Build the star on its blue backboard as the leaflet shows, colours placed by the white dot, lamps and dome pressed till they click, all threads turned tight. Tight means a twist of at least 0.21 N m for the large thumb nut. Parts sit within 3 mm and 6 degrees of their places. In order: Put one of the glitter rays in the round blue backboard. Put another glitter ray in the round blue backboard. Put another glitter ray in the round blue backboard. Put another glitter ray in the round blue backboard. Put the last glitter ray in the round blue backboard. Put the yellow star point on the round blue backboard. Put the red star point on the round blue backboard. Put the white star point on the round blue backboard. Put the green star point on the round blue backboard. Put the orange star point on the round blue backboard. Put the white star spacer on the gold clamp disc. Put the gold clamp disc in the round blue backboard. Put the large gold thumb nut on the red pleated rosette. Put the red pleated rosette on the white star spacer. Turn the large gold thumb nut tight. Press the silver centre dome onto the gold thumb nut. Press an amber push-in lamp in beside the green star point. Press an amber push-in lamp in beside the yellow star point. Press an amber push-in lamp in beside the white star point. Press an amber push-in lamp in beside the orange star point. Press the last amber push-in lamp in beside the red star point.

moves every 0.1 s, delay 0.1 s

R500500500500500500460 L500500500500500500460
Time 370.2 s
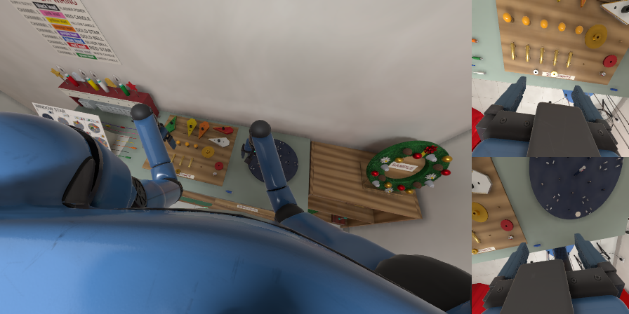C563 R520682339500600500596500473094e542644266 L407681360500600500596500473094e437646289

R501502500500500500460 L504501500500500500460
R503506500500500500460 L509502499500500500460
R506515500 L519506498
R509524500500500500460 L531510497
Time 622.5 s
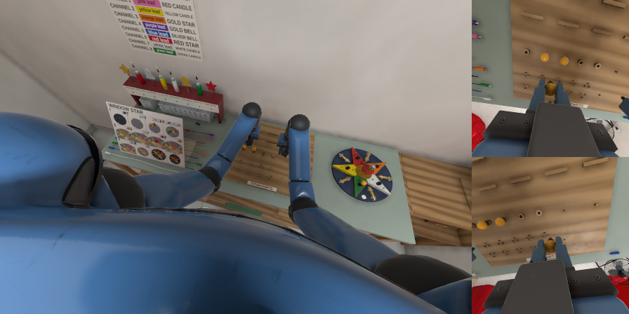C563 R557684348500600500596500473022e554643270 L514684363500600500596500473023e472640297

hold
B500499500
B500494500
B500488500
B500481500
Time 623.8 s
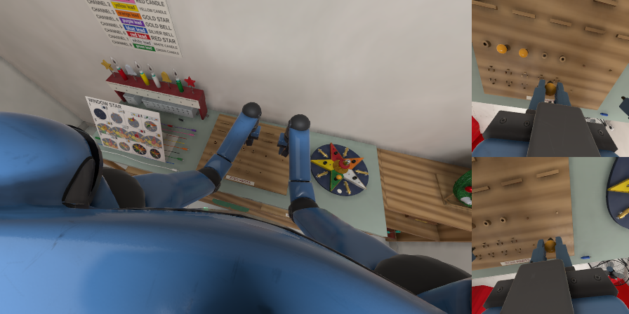C563 R558684348500600500596500473022e552643271 L514684363500600500596500473023e470640298

B500441500
B501439501
B501438501
B500437500
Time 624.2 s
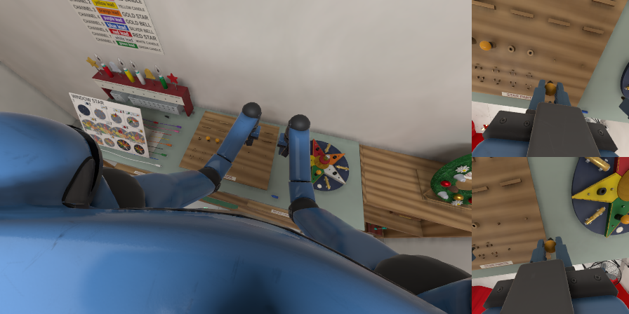C563 R557684348500600500596500473022e554643270 L514684363500600500596500473023e472641297

B500438500
B500438501
B500440501
B500442500
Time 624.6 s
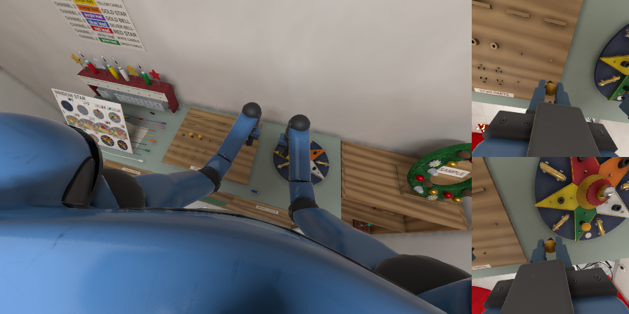C563 R557685348500600500596500473022e551643271 L514684363500600500596500473023e468640298

B500445500
B500447501
B500451501
B500456500
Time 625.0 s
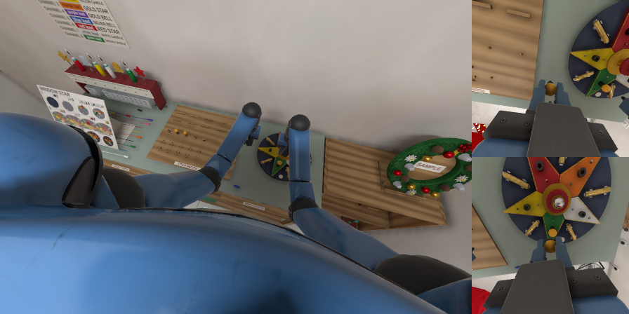C563 R557685348500600500596501473022e551643271 L514684363500600500596500473023e469640298

B500461500
B500466500
B500472500
B500478500
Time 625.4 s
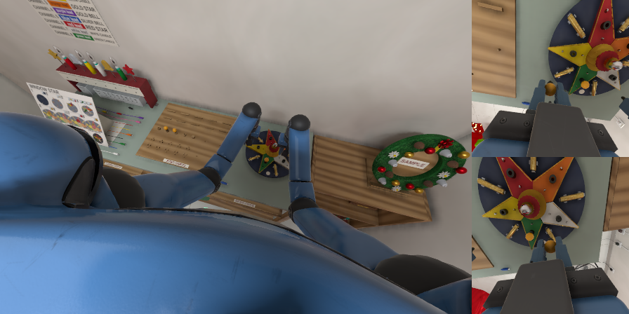C563 R557685348499600500596501473022e552643271 L513684363500600500596500473023e470640298

B500484500
B500490500
hold
hold
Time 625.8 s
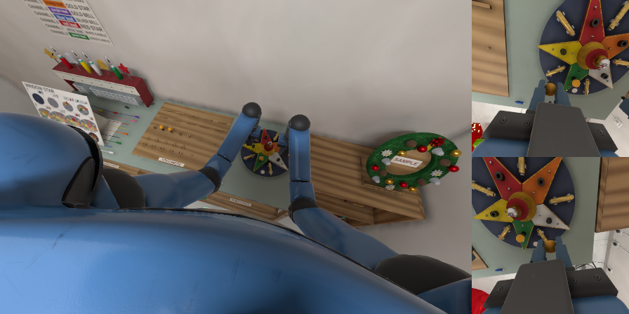C563 R557685348499600500596501473022e553643270 L513684363500600500596500473023e471640297

hold
R501501504 L502500503
R504504508 L507500506
R505513509499500500500 L513499512
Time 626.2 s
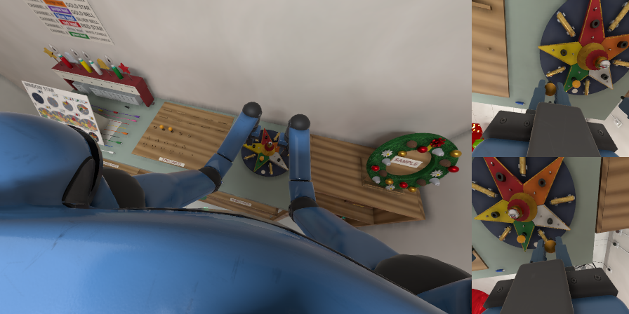C563 R558685350500600500596500473022e555642271 L515684364500600500596500473023e473640298

R504523507 L516500517
R502530504 L518500520
R500531501 L517500519
R499523500 L512499514
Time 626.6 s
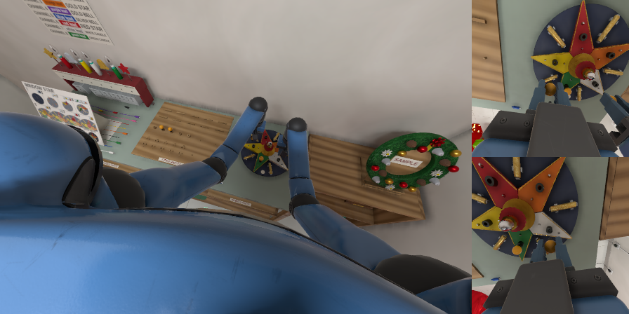C563 R559696352500600499596500473022e555641273 L521684372500600499596500473023e477635304

R499513499 L507499508
R500505499 L504499503
R500501499
hold
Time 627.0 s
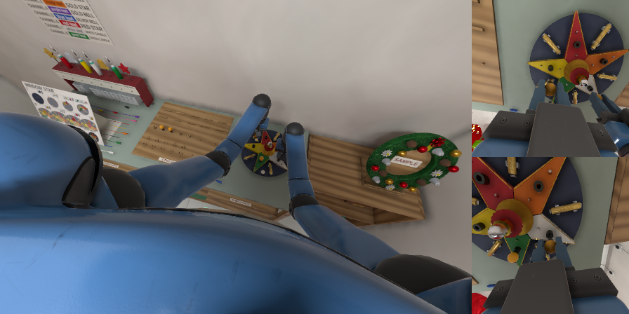C563 R559701352500600499596500473022e555641273 L525684375500600500596500473023e481631309

hold
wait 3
R499503500
R499507501
R499509501501500500500
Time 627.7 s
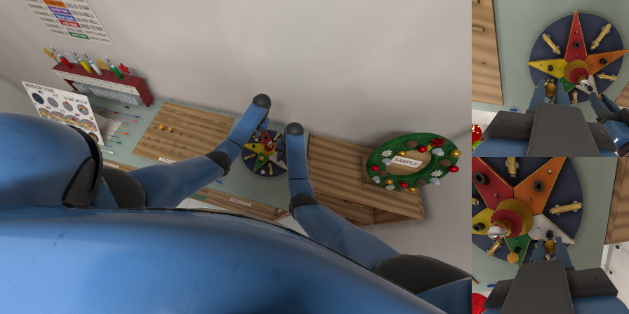C563 R559702352500600499596500473022e555641273 L525684375500600500596500473023e481631309

R499509501
R499511500
R500511500
R500511499
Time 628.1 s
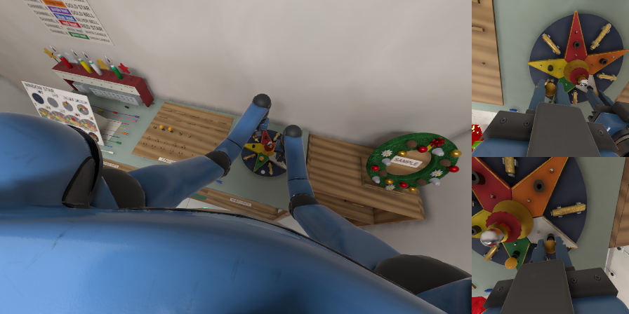C563 R559707352500600500596500473022e555641273 L525684375500600500596500473023e481631309

R500511499
R500512499 L500501501500501500500
hold
hold
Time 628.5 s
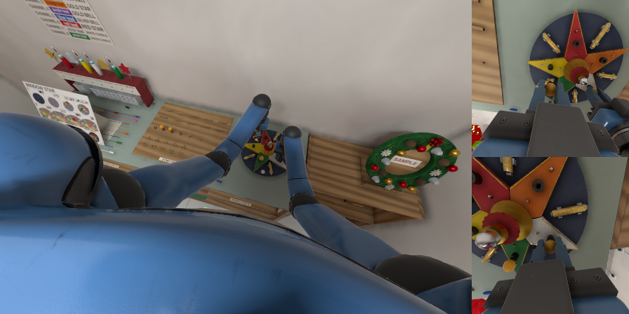C563 R559708354500600501596500473022e555641275 L525684376500600500596500472023e481631310

hold
hold
R500508499
R500505500
R500501500
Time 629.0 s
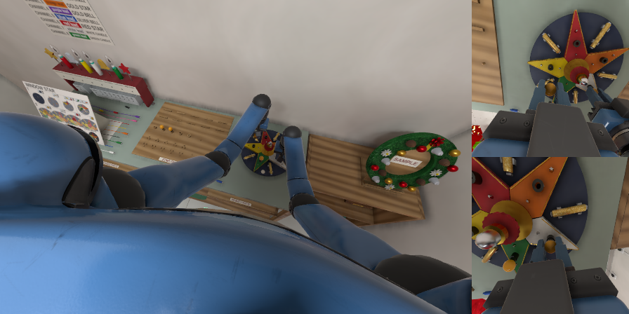C563 R559707353500600501596500473022e555641274 L525684375500600500596500472023e481631309

R499498500
hold
hold
hold
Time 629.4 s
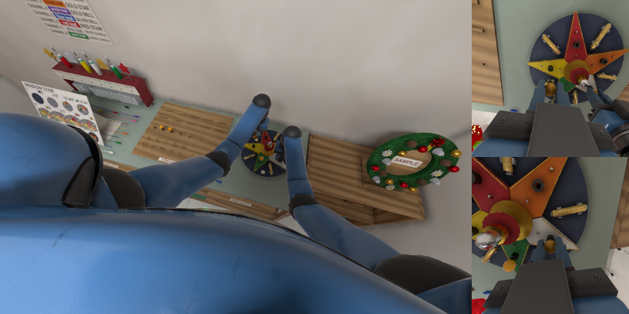C563 R559707352500600500596500473022e554641273 L524684375500600500596500472023e480631308

R500498500500500500515 L499504500
R500497500 L499509500
R500493500 L499517500500499500500
R500487500500500500516 L499525499
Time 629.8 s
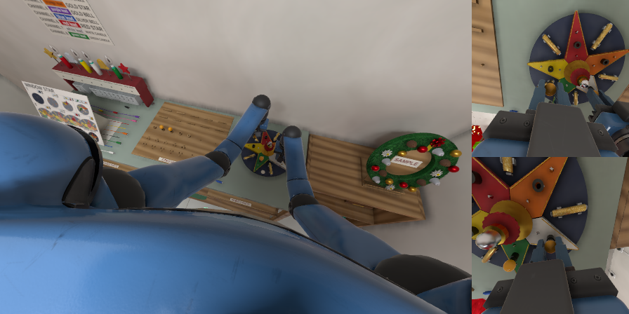C563 R559706352500600500596500473034e555641273 L524687375500600500596500472023e480631308

R500479499 L499528499
R499470499 L499527500501500499500
R497469497 L500519500
R495473495 L500511500501499500500
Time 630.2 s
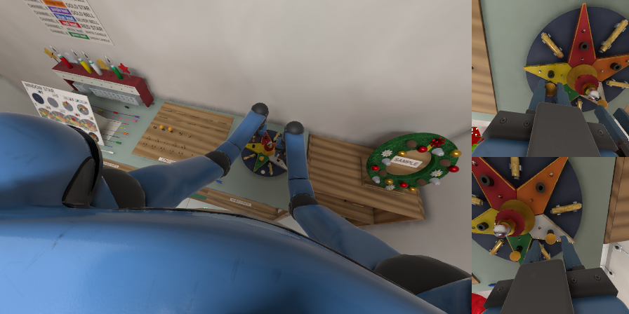C563 R559698353500600500596500473042e555641273 L524698375500600500596500473023e480631309

R493482494 L500505500
R492492494
R494498496
R498500499
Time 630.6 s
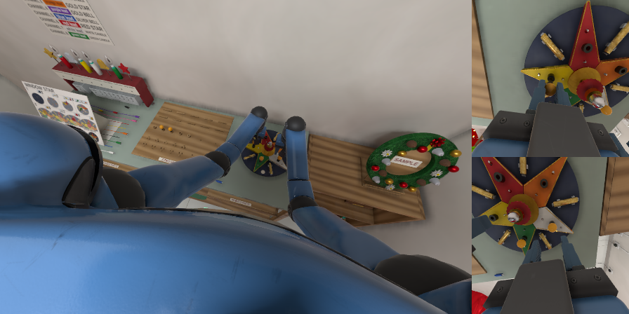C563 R555689350501600500596499473042e553642271 L524701375500600501597500474023e480631309

hold
hold
hold
hold
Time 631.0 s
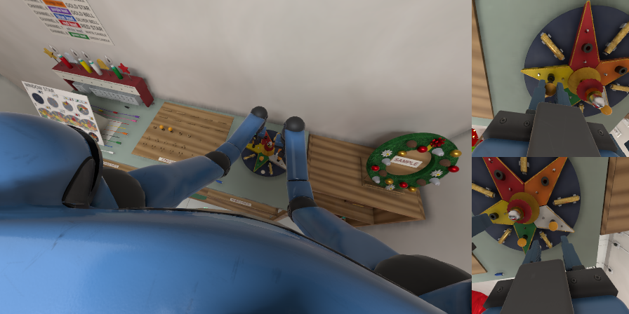C563 R555689350500600500596499473042e553642271 L524701375500600501596500474023e480631308

L500504499
L501507500499500500500
L502508500
L501509500
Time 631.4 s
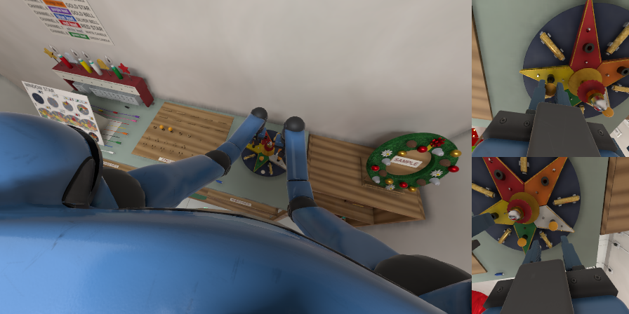C563 R555689350500600500596499473042e554642271 L525703375500600500596500474023e481630309

L500511499
L500511500
L500511500
L500511499
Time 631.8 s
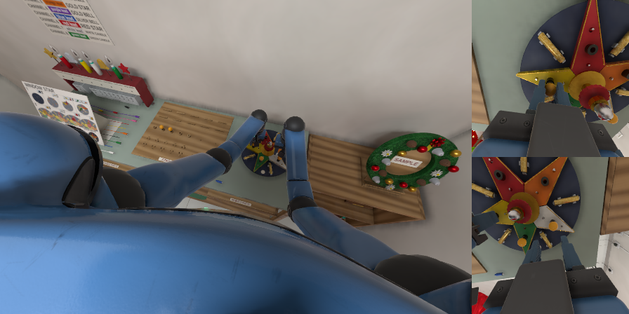C563 R555689350500600500596500473042e554642271 L525707376500600500596500474023e482629311

L499512499
hold
hold
L499508499
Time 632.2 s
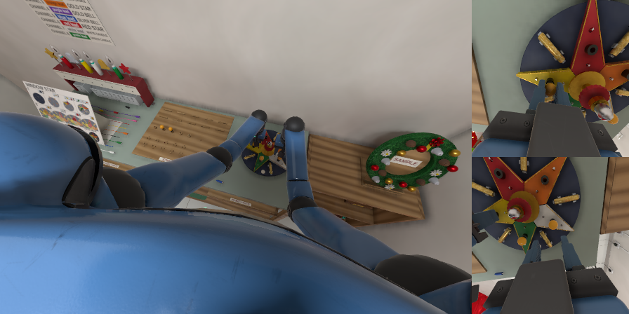C563 R555689351501600500596499473042e554642272 L525707377500600500596500474023e483628312

L499505499
L499502499
L500499499
L500498499
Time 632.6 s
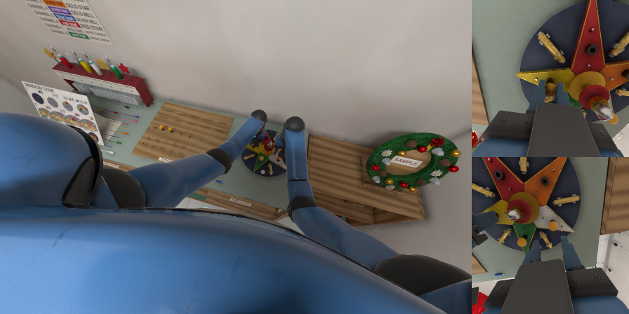C563 R555689350500600500596500473042e553642271 L525707375500600500597500474023e482629310

hold
hold
L500498499500500500515
hold
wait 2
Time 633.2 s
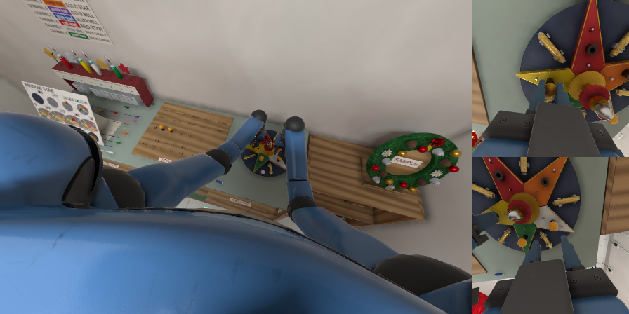C563 R555689350500600500596500473042e553642271 L525707375500600500597500474023e481629310

hold
hold
L500497500
L500493500
